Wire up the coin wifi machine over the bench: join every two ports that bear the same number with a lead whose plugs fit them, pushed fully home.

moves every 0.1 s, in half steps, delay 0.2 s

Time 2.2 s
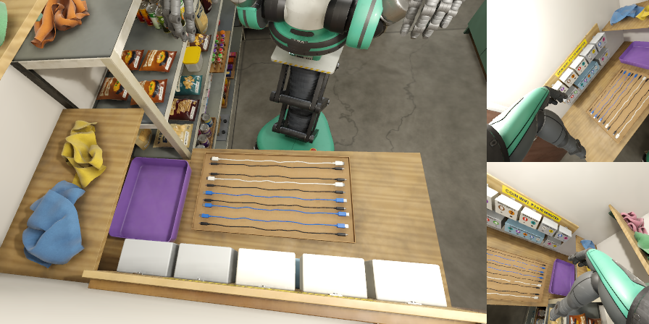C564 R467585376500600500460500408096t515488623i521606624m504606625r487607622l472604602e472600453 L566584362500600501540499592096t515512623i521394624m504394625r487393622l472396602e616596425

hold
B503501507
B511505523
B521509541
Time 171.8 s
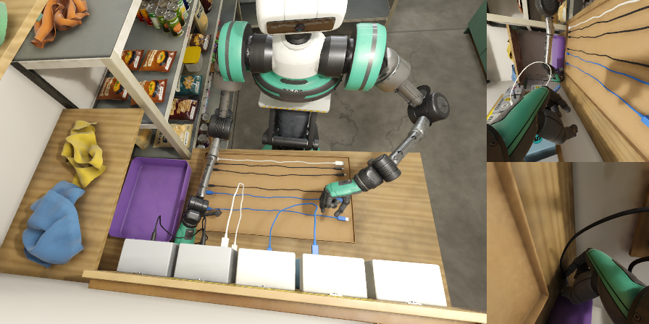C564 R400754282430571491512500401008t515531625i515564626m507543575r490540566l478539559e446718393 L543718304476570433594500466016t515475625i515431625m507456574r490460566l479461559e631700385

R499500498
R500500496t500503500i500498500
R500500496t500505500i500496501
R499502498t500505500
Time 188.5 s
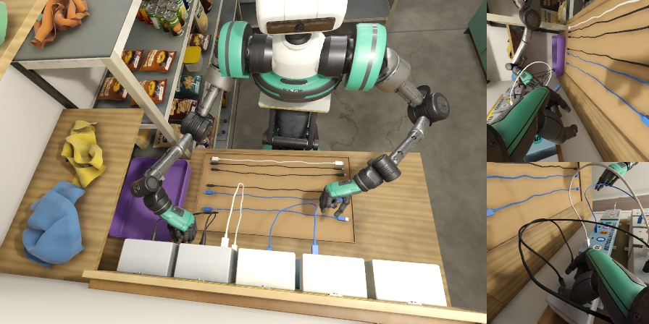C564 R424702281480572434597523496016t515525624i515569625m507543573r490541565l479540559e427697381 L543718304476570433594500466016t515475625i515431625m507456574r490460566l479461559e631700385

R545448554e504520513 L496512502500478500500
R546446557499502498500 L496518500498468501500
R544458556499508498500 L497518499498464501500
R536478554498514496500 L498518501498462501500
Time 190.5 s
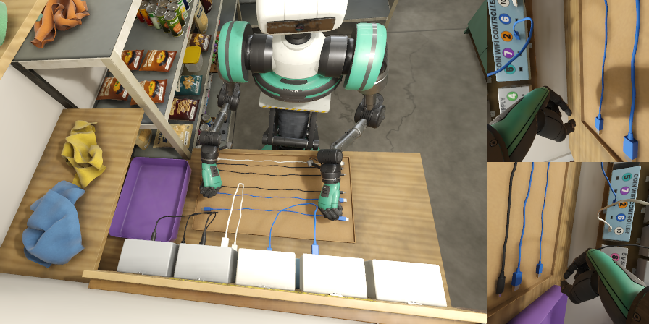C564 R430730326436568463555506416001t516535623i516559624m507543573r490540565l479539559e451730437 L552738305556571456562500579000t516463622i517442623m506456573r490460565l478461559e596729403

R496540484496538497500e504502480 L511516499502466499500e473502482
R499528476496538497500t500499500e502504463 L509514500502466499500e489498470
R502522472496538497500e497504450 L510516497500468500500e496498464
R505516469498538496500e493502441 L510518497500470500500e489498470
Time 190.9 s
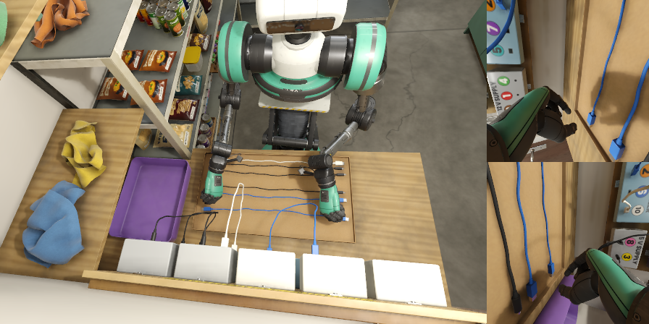C564 R428741324430568479530502405009t515530625i516564626m507543574r490540566l479539559e453730438 L555741306565571472539500592010t515471625i515435625m506456575r490460566l478461559e587731402

R505514469500536496500e492498439 L508520498500472500500e488498477
R504516471500530496500e495496445 L504524500500476500500e494496479
R504516480498520496500e495496462 L504522500500484500500e502496481
R502508490499510498500
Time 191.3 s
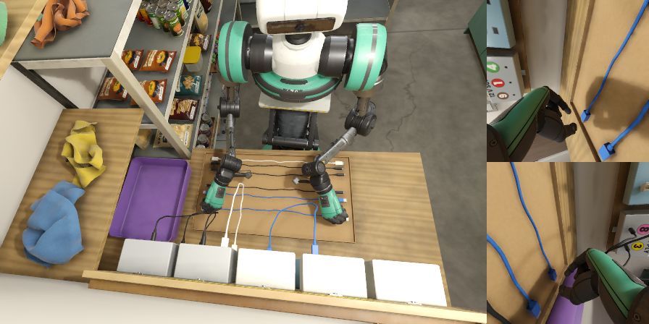C564 R429745319429570498503501400010t515529624i516564626m507543574r490540566l479539559e452730426 L557745306570571487518500598010t515471625i515435625m506456575r490460566l478461559e586730396

hold
hold
L500500500
hold
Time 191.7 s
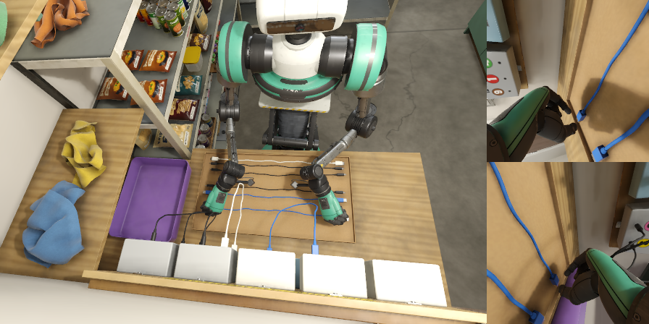C564 R429746317429571503497500400010t515529624i516564626m507543574r490540566l479539559e451730421 L558748306570571490513500599010t515471625i515435625m506456575r490460566l478461559e586730393

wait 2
R498500501 L499498498
R495500498 L495498494 B498500502
R489500496500502500500 L488500488500502500500 B495500505
R484498495500504500500 L482500482 B492501508
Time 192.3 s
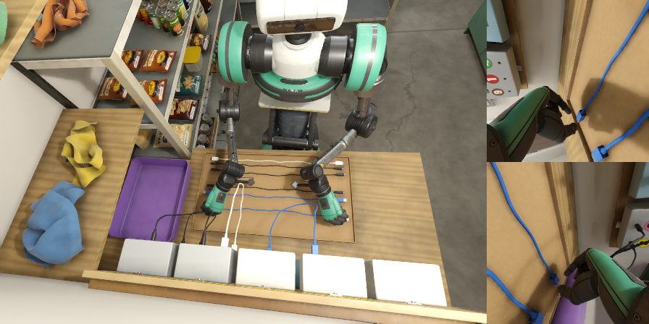C564 R429746317430571502497500400010t515529624i516564626m507543574r490540566l479539559e451730421 L558748306570571490514500599010t515471625i515435625m506456575r490460566l478461559e586730393

R479498495500504500500 L479498479500504500500 B489501510
R479498493498504501500 L476498474500504500500 B487501511
R476498492498504501500 L471498469500506500500 B486501513
R471498490500506500500 L468498467500506500500 B486501514
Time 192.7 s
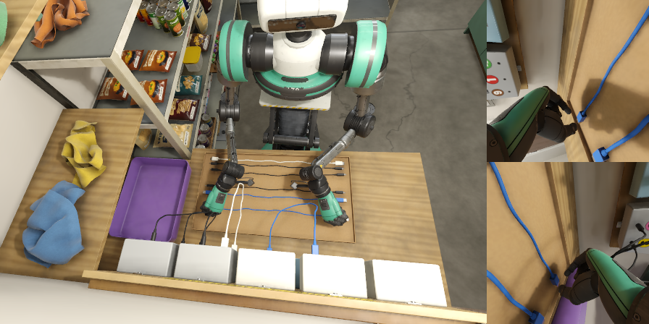C564 R429747316430571503497500400010t515529624i516564626m507543574r490540566l479539559e452729421 L557748306570570491513500599010t515471625i515435625m506456575r490460566l478461559e584729394

R470500488500506500500 L467500465501506502500 B485501514
R470500488500506500500 L467500465499506503500 B485501514
R471500490500506500500 L470500466498506501500 B485501514
R473498491 L471498469500506500500 B486500514
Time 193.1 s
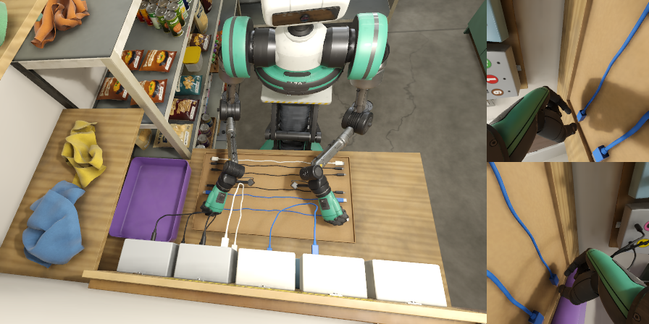C564 R429746316429571502497500400010t515529624i516564626m507543574r490540566l479539559e452729421 L557748306570570491513499599010t515471625i515435625m506456575r490460566l478461559e582728396

R476498492500504500500 L474498470500506500500 B487500512
R479500493500504500500 L476500474 B489501510
R483500493500504500500 L481500480500504500500 B491501508
R490498494 L488500486 B494500506
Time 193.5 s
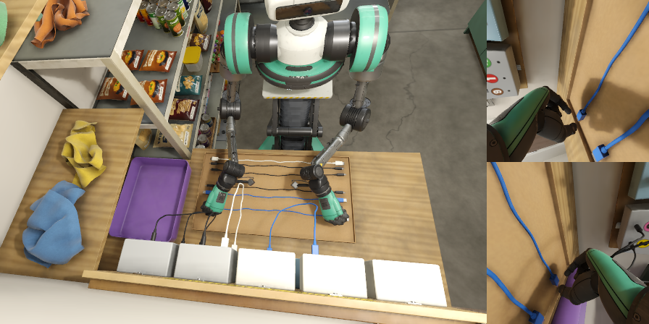C564 R430746317429571502497500400010t515529624i516564626m507543574r490540566l479539559e453728422 L558747306570570491513500599010t515471625i515435625m506456575r490460566l478461559e580726399

R494500496 L494500492
hold
hold
hold
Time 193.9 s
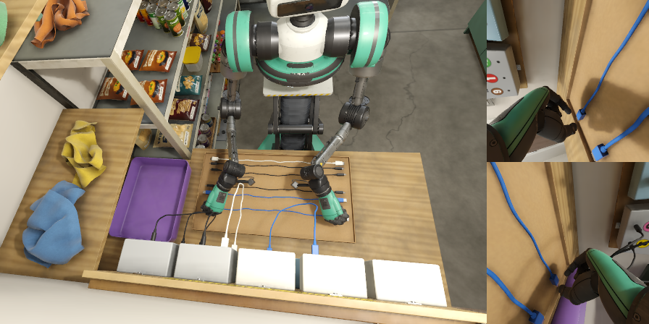C564 R430746317429571502497500400010t515529624i516564626m507543574r490540566l479539559e453727422 L558748306570570491513500599010t515471625i515435625m506456575r490460566l478461559e579725400

hold
hold
hold
hold
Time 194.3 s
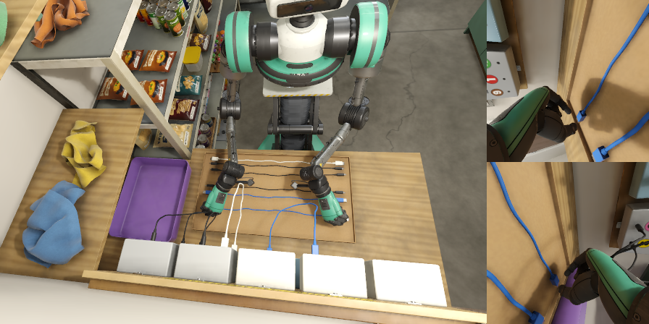C564 R429747316429571502497500400010t515529624i516564626m507543574r490540566l479539559e453727422 L558748306570571491513500599010t515471625i515435625m506456575r490460566l478461559e579725400

R501508502 L498508501500506500500
R502518504500498500500 L495518503500510500500e521502503
R502522504 L495524503500510500500e526500498
R501520502 L498522501498506501500e523498497
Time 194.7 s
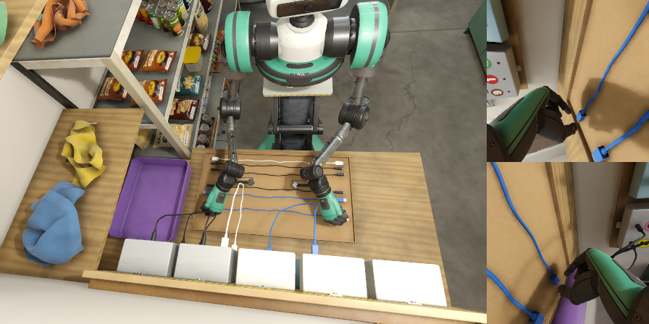C564 R429747317430571502497500400010t515529624i516564626m507543574r490540566l479539559e453727422 L557748306570570490515500599010t515471625i515435625m506456575r490460566l478461559e579725400

R501518502 L499518498e516498496
R501514502t500503500i500497500 L500514500t500496500i500503500e513496494
R500508500t500505500i500495500 L500508500t500494500i500505500e512496492
R500504500t500505500i500494500 Lt500494500e512494492
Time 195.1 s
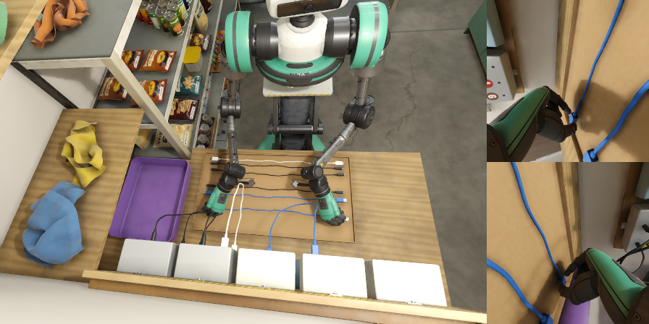C564 R430752317429571501498500400010t515529624i516564626m507543574r490540566l479539559e453728424 L557753306570570486519500598010t515471625i515435625m506456575r490460566l478461559e584725400

Rt500505500i500494500 L500502500t500494500i500505500
R500502500t501503499i501496499 L500502500t501496499i501504499e511494490
Rt501511497i502489496m500500498r500500498l500500498 Lt502490497i502510497m500500497r500500498l501500498
Rt502518493i503482492m500500497r500500497 Lt502488495i502513495r500500497
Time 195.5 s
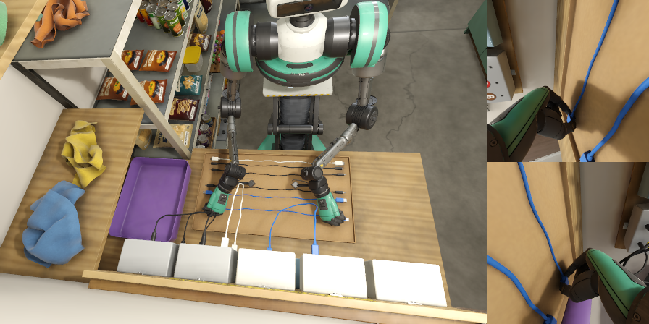C564 R430753317429571501498500400004t515533625i515560626m507543574r490540566l479539559e453728424 L557754306570570486519500598004t514466625i515439626m506456575r490460566l478461559e586724398

Rt502520493i503480492m500500497l501500497 Lt502486495i502514495m500500497l501499497
Rt502520493m500500497r500500497 Lt502485494i503516494m500500497r500500497
R501500502m500500497r500500497l501501498 L500498500t502486495i502514495m500500497r500500497l500500498
R504484504500496500500t502519493m500500497l501501498 L500482500501504502500t502485495i503515494m500500497l500500498e512494492
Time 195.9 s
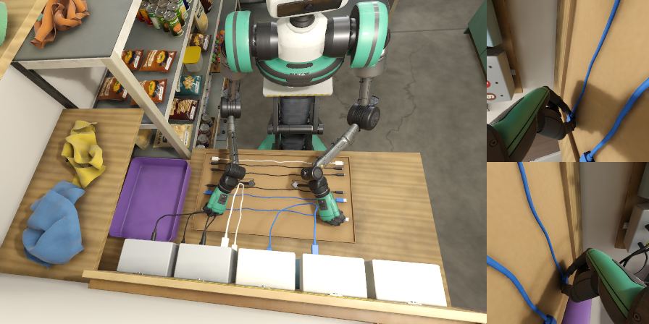C564 R430753317429571501498500400002t515534624i516559625m507544572r490540563l479539557e453728424 L557754306570571486519501598002t515465624i516440625m506456572r490460563l479460557e587723397

R513466509499492503500t502515495i503484494m500500497r500500497l500500498 L500460500500508500500t502487496i502513495m500500497r500500497l500500498e519492488
R530458521497482504500t502509497i502490497m500500497l500500498 L501438497500516500500t501493498i501507498m500500497l500499498e526490489
R550462533497470504500t501507498i501491497m500500497r500501497l500500498 L500428496500522500500m500500497r500499497l500499498
R562466540496464504500t501509497m500500497l500501498 L501428493500528500500m500500497l500499498
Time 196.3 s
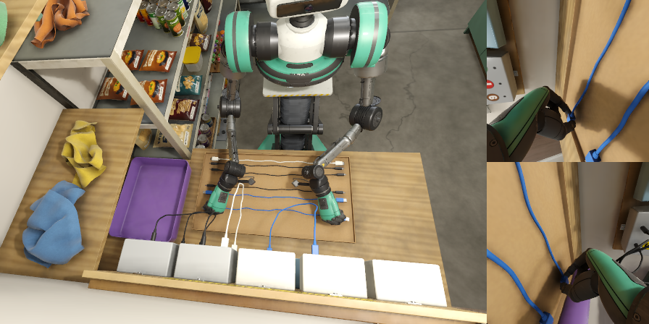C564 R431750318429570499501500400002t515534624i516559625m507544568r490540560l479540555e452728425 L557750306569571484522500598002t515465624i516441625m506456568r490460560l479460554e589722396

R566470539496462504500t501511497i502489497m500500497r500501498l500501498 L501434493500532500500m500500497
R569466535497460504500t501513496i502487496m500501498r500501499 L505434491500534500500r500499499
R573458531499460503500t502514496i503485495m500501498r500501499l500501499 L504432489500534500500t501492498i501508497
R577446524498460501500t502516495i503484494 L504428489498534501500r499499499
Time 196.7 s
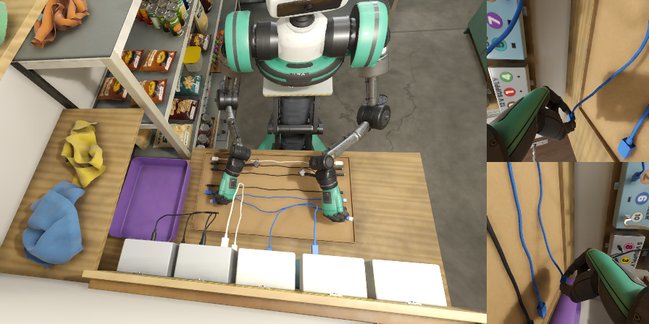C564 R443742325429568479525497403003t515534624i516559626m507544565r490541557l478541552e448728437 L557736304565571471541500591003t515465624i516440625m506456565r490459557l478459552e596720395

R580438516500462500500t502518494i503482493r499501499 L503426487498536501500r499499499
R579428506502462499500r499501499 L505424487500536500500t502490497i502509497m500499499l500500499
R577422493501462497500 L505422487500534500500t501492498i501508498r500499499
R574420479501462497500 L504422485501534502500t501490497i501509497
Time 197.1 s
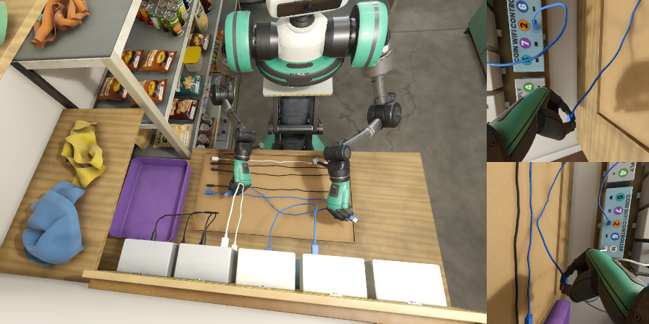C564 R459731330437566459552496415003t515534624i517558626m507545563r490542556l478542551e443726441 L557721301555571455563501578003t515466624i516440625m506456564r490458557l478459552e604716393

R571422467502462499500 L503424483499534503500t501488496i501511496
R565422456502460499500 L505424482498534501500t502487496i502513496
R561424447503460496500 L505426482500534500500t502485495i502514495
R557430438503460496500 L505428482500532500500t502484494i503516494
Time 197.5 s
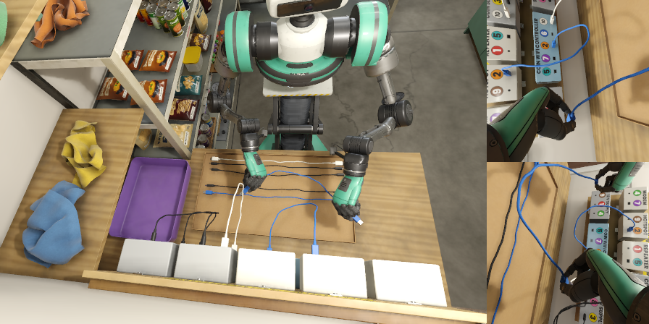C564 R476715326451567444573497432003t515534624i516558626m507545563r490542556l478542551e441724428 L557705297541571443580501560003t515465624i516440625m506455563r490457556l478459551e610710388

R552436434501460497500 L504432480500532500500
R547442432501460497500 L504436480500532500500
R542448432502460499500 L505438479499532503500
R540456429502460499500 L503438479499534503500
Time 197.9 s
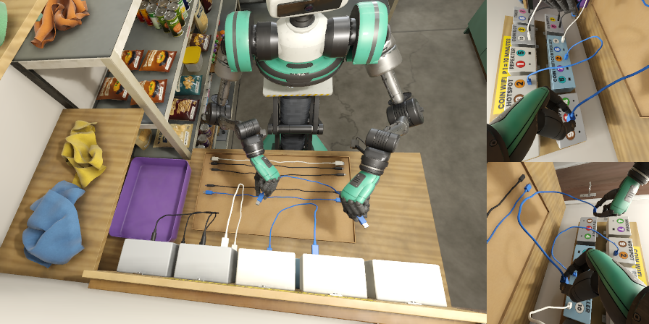C564 R489701314470568433590497456003t515534624i516558626m507545563r490542556l478542551e442718407 L557690293527570434592501539002t515465624i516440625m506455563r490457556l478459551e613702382

R539468425501462497500 L504438476498536501500
R534494421501470497500 L503440470500538500500
R530522416499478498500e539472456 L504444462500536500500
R525542420499488498500 L502454454498530501500
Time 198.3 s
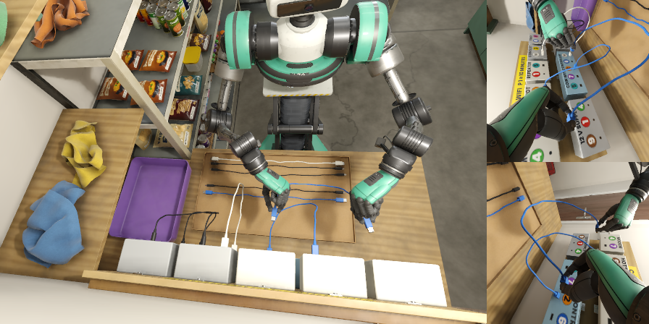C564 R499692299490569428599497483003t515534624i516558626m507545563r490542556l478542551e446707392 L557676288509570429599502515002t515465624i516440625m506455563r490457556l478459551e613693376

R519552430 L497470450498522501500
R513546445e516486483 L497482453500512500500
R508536462t504517494i503483493r500501500e500482487 L497492463500504500500
R502518481 L497496481t502487496i501514495l500499500
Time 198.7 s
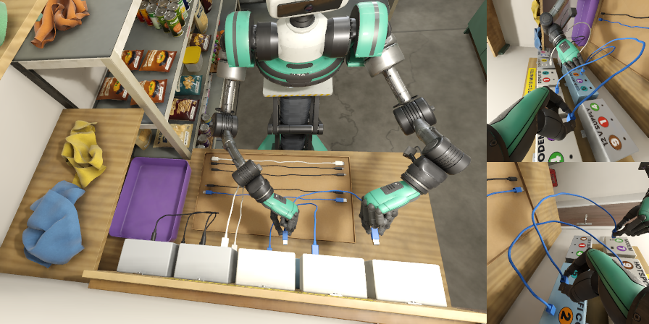C564 R505699283498569428600497494003t515534624i516558626m507545563r490542556l478542551e454703384 L557667278493570429600502492002t515465624i516440625m506455563r490457556l478459551e608683368

L499498494t502489497i501512496
R500500500t502512496i501488496 Lt502494498i501507498
Rt501508498i499492498
Lt501493498
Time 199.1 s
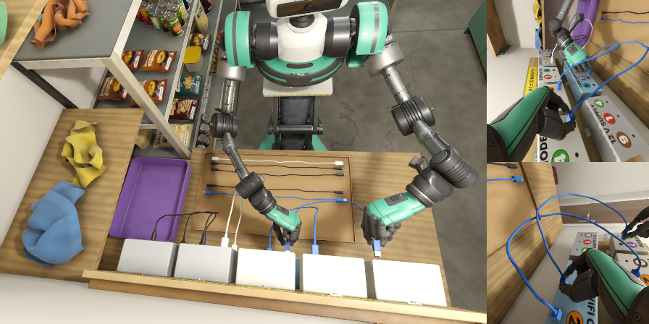C564 R506703277498569428600497494003t516534624i517558626m507545563r490543556l478542551e454700383 L557666273492570429600502490003t515465624i516441625m506455563r490457556l478458551e605679365

Rm500500501 Lm500500501r500500501l501501501
Rt501508498i501491497
hold
hold
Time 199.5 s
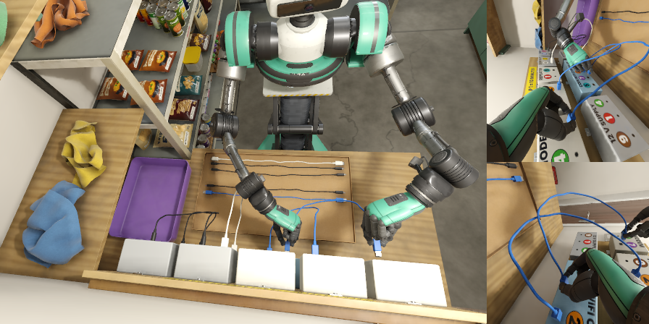C564 R506703277498569428600497493003t516534624i516559626m507545563r490543556l478542551e454700382 L557666273492570429600502491004t516466624i516440625m506455563r490457556l478458551e605679365

hold
hold
R500500496502496504500 L499500494507504501500
R500502491504494504500 L498498487512508501500
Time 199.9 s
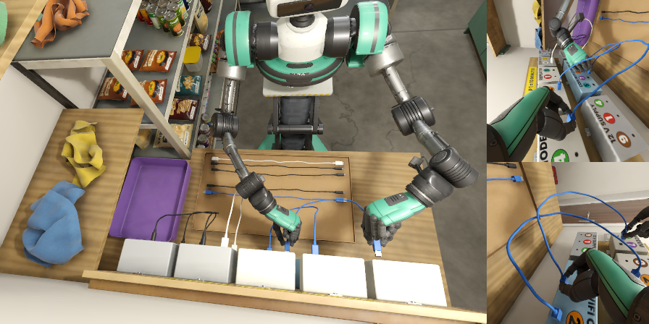C564 R506703277498569428600497493004t516533625i516559626m507545563r490543556l478542551e454700383 L557666273492570429600502491004t516466624i516440625m506455563r490457557l478459552e605679366

R501502493504494503500 L497498490510506502500
R501500497 L498500496504502500500
R501498502500500500500 L501500502
hold
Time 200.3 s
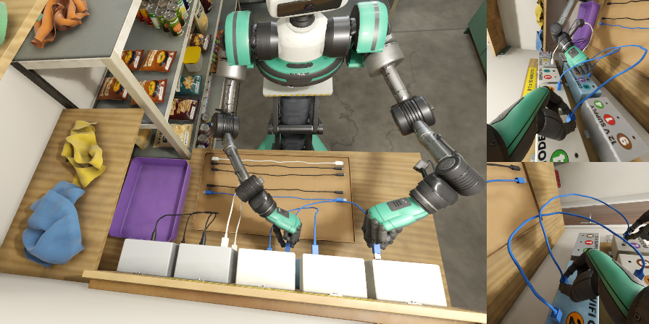C564 R506704276498570429600499497004t516533625i516559626m507545563r490543556l478542551e455698381 L556666271489574434599504487004t516466624i516440625m506455563r490457557l478459552e603675364

L501498502
hold
hold
R499500498500502500500
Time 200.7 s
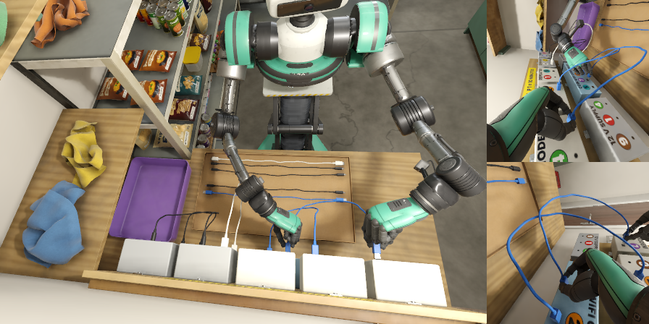C564 R506704276498570429600499497004t516533625i516559626m507545563r490543556l478542551e455698381 L557666271489574434599503487004t516466624i516440625m506455563r490457557l478459552e603675363

R499500498497502499500t500508498 L499498498499500498500
R500500496497502499500 L499498494
R498500492 L498500492
R497498486 L497500486
R498500483e499484489 L498500483
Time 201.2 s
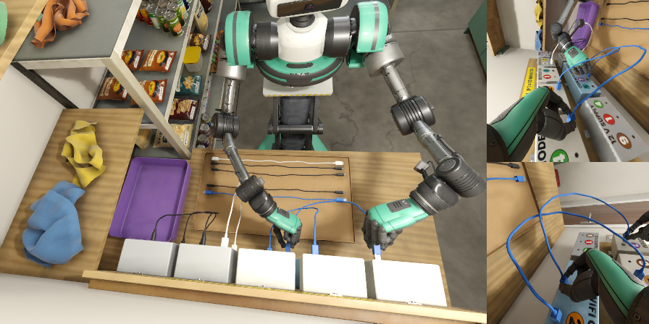C564 R506704276498570428600498495004t516533625i516559626m507545563r490543556l478542551e455698381 L556666271490574434599503487004t516466624i516440625m506455563r490457557l478459552e602674363

R498500487e496486491 L501500488
Rt500510497i502491497 L501502493t499491497i501509497
Rt500511496i502489496 Lt499489497i502511497r500500499l500500499
Rt500513496i502488496m500500499 Lt499488496i502512496m500500499
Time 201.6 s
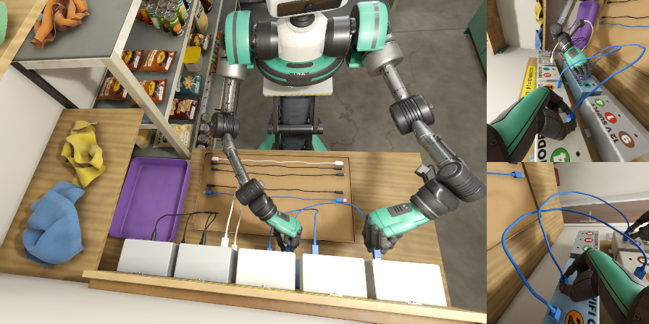C564 R506704273498570428600498495004t516533625i516559626m507545563r490543556l478542551e455696379 L556666269489574434599503487003t517466624i516440625m506455563r490457557l478459552e600672362

Rt500514496i502486495 Lt499486496i502514495
Rt500519493i503481492 L499502494t500482493i503519492
R497502490t502530487i506471485m500500501 L500504487t501471487i505529485m500500501r500500501l501500501
R496504482t503535483i507466481e498486492 L499506480t502467484i506533482
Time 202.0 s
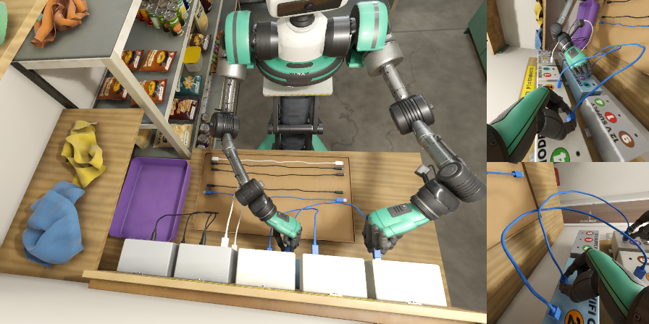C564 R506704273498570428600498495003t516534624i516558626m507545563r490543556l478542551e455696379 L556666268489574434599503487003t517465624i516440625m507455563r490457556l478459551e600672362

R495504480e495480489 L498508479t502467484r500499500
R494506479m499500499e496482491 L498508479m500500499l500499499
R494506474 L500510473
R493508472 L498512470
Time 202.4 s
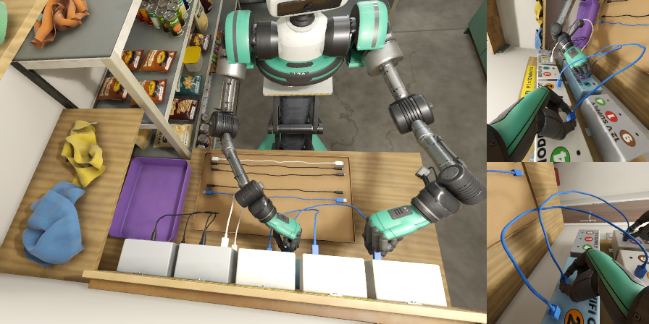C564 R506704272498570428600498496002t516535624i516558625m507545564r490543556l478542551e454694378 L556666267489574434599503487001t517464624i516441625m507455564r490457557l479459552e599671362

R495508476 L499510471
L500510478500498500500t502467484
hold
hold
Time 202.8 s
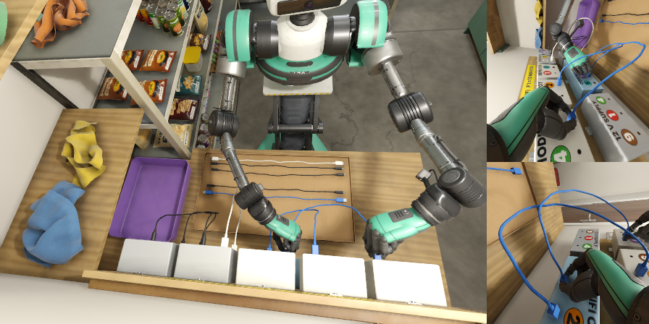C564 R506704271498570429600498496002t517535624i516558625m506545563r490543556l478542551e455692377 L556666266489574434599503487001t517464624i516441625m507455562r490457556l478458551e598669361

R496506487t502527488i505473487 L500508487t501474489i504525489
R496502493t500509497i501490497 L499504494t500491497i501509497
R498500496t500499500i500501500 L501502497t500501500i500499500
R500500500t500499500i500501500 L500500500t500501500i500499500
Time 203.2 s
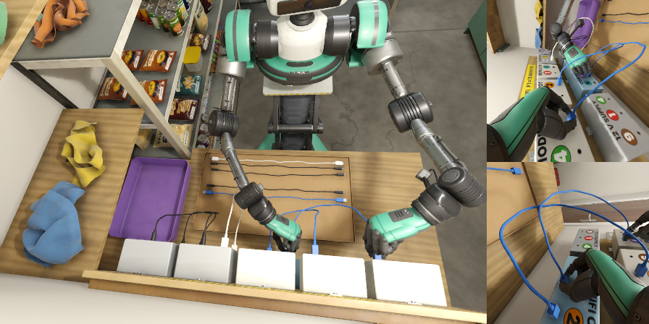C564 R506704271498570428600498496002t517535624i516558625m506545563r490543556l478542551e454692377 L556666266489574434599503487001t517464624i516441625m507455562r490457556l478458551e598670361

R498500501t500499500i500502500 L500500500t500502500i500499500
R499498503t500498500i500501500 L501498502t500502500i500498500
R500492504t500495500i500505500m500500502r500499501l500499501 L501492506t500506500i500494500m500500502r500501501l500501501
R500486509t499492500i500508499r500500503l500500503 L501486511t499508500i499492500r500500503
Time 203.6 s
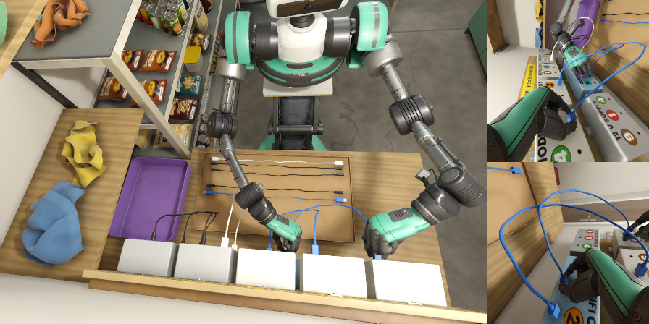C564 R506704271498570428600498495005t517533624i516561626m506545563r490543556l478542551e453693378 L556666266490574434599503487005t517467624i516439625m507455562r490457556l478458551e599671361

R496478520t498494500i499507499m500499507r500499504l500499504 L504480518t498506500i499495500m500502507r500501504l501502505
R493470530i499504500m500499504r500499503 L507478528498498501500m500502508r500504505l500501503
R489458546i499501500m500499508r500497504l501498504 L508478543498492501500m500501508r500502506l501502506
R484448562500502500500r500498504 L509482554499484503500
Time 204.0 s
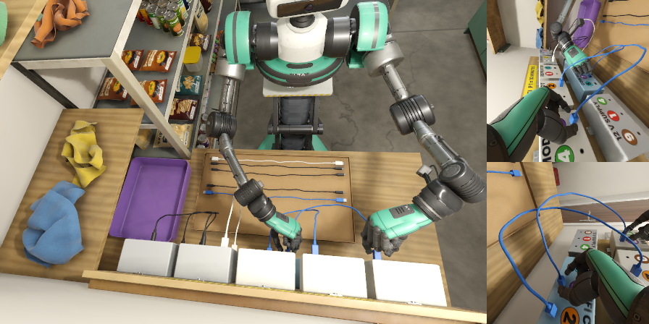C564 R505701273498570428600498495015t516526624i516568625m506544565r490543559l478541554e452694379 L557664268490574434599503488016t516474624i516432625m507455565r490457559l478459552e600671362

R477454576500508500500i500499500m500500505l501499503 L505494560497476504500r500499503l501501504
R470468584499514498500r500500502 L501512564496470504500m500500502r500500502
R465496582496524497500r500500502l500500502 L498530563496466504500
R462522577496534496500r500500502 L497544562496466504500
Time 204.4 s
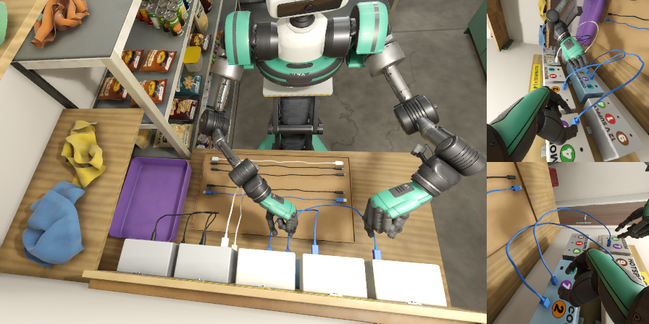C564 R502692285496569428600498493016t515525624i515569625m506543573r490540563l478539558e444696383 L558660278496573431600504499016t515475624i515432625m507457573r490459565l479461558e607678366

R460540571496538496500 L497554557497468504500
R460548567496538497500 L498560555498468501500
R459554565496538497500 L499568556498468501500
R458558563497540499500e487544578 L498576559499470503500
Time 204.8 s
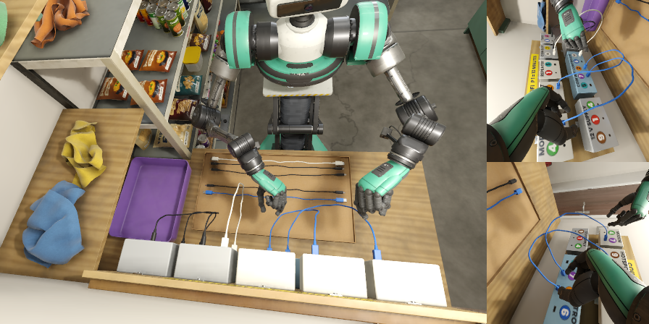C564 R493695302482567428596495472016t515525624i515569625m506543574r490540566l478539560e434704397 L559669291511570430597508523016t515475624i515432625m507457574r490460566l479461559e615691376

R455560562500540500500 L498582559499470503500
R454560561500540500500t500502500i500497500 L500588558500468500500t500498500i500502500
R451562558500540500500t500504500i500495500 L500590558500466500500t500496500i500504500
R446562558503540501500t500504500i500495500 L500590558500466500500i500504500
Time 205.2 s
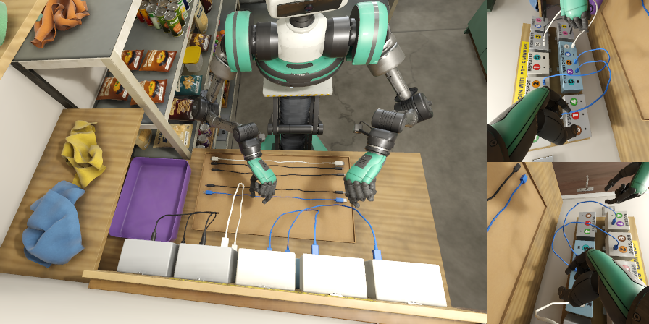C564 R484706315464566434584493447016t515525624i515569625m506543574r490540566l478539560e430713413 L559685304526569433589510544016t515475624i515432625m507457574r490460566l479461559e620702387

R443562557503540501500i500497499 L502588557502466499500t500501500i499500500
R442560553503540501500t501514497i502486496m500500498r500501498l501500498 L502586557502466499500t500492498i501509498m500500499r500500499l500500499
R438556551504540500500t500501500i500498500m500500501r500501500l501500500 L501582555502466499500t500499500i500502500m499500500r499500500l500500501
R435552550504538500500t501511497i502489497m500500499r500500499l501500499 L502580553504464498500t500493498i501508498m500500499l500499500
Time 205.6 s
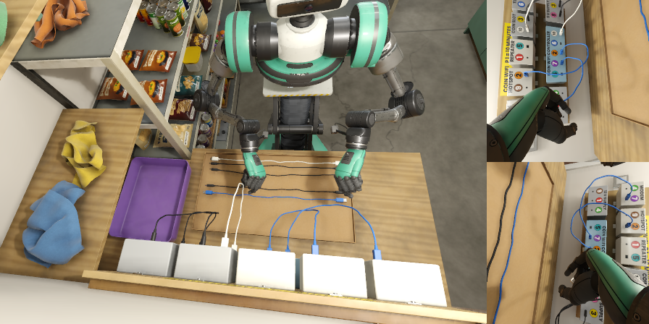C564 R472719328448567447566493425010t515529624i515564625m506543574r490540566l478539560e428718429 L560704317541570441576510564011t516472624i515435625m507457574r490460566l479461559e621711399

R437548549504538500500t499494501i499507502m500500501r500500501l500500501 L501574551504464498500t502482494i503518493m500500497r500500498l500499498
R438544546504540500500 L503570550504464498500t500500501i500501500m500499500r501500500l501500500
R440540545504540500500t499493502i498508502m500500501r500500501 L502566548504462498500t501493498i501506498m500500499r500500499l500500499
R442538545504540500500 L502562544505462497500t499509503i498489504m500500502r500500502l500500501
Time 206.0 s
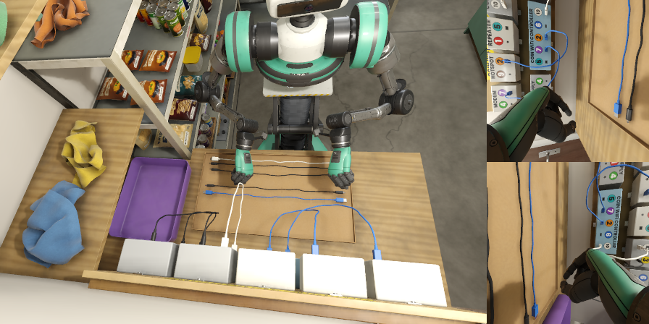C564 R458730339436569465543494410000t516537622i517555623m506543573r490540565l479539559e428718442 L560721329555570455557508582000t516463622i517445623m506457573r490460565l479460559e616719408

R445534543504540500500 L501558542505462497500t499507502r500500501l500500501
R448530544504540500500 L500554540506464499500
R452528544504538500500 L501552538508464498500e453522526
R456528542504536500500 L502550535506466499500e445524538
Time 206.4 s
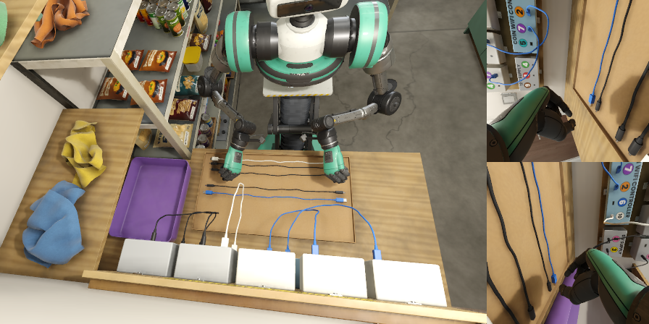C564 R446738349430570487515497401008t515530624i515563625m506543574r490540566l479539560e431719450 L561734339566571473533505594003t516466623i516440625m506457574r490460566l479461559e608724414

R463530534504530500500 L501546529505474497500e447522546
R474530524503522501500 L501540520504482498500e456518542
R488518512502512499500 L500524509502490499500e474508524
R497506504
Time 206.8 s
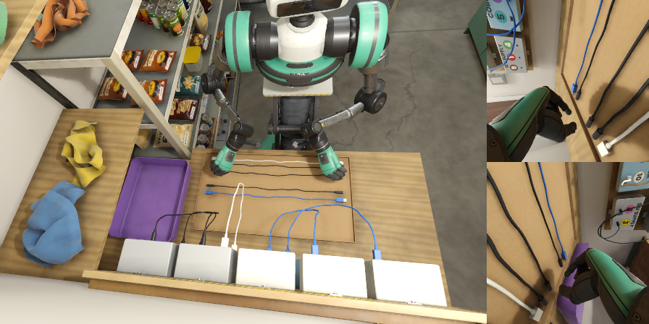C564 R436744358430571507490499401008t515530624i515563625m506543574r490540566l479539560e434721454 L561745348570571492510501600007t515469624i515438626m507457574r490460566l479461559e598729422

hold
hold
hold
R500508500 L500508500
